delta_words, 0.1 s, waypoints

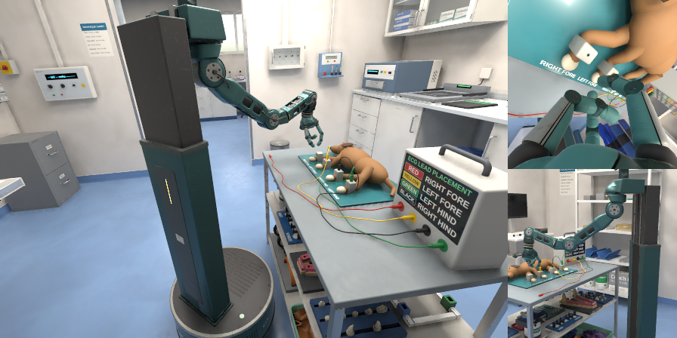R 299 406 1159, 23 87 -44, 27 -49 -83, 28, tips 0 30 107, 16 9 152, -16 9 152. Base. Camera 518, -2 42 91, 100 5 0

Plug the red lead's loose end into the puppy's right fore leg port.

R left 20 away 20 tipaway 9 cw 2 tipleft 3 close 1t500500500i500500500m500500500 B500500500
